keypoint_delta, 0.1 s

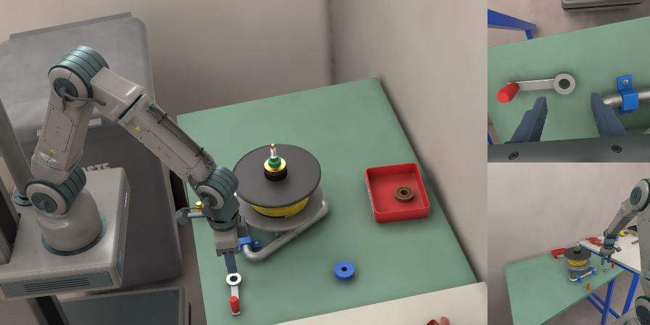R -184 1299 1098, 0 100 0, -7 0 100, 52. Camera 1379, -8 68 73, 99 12 0

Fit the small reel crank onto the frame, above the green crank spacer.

R496511495501500500501500500
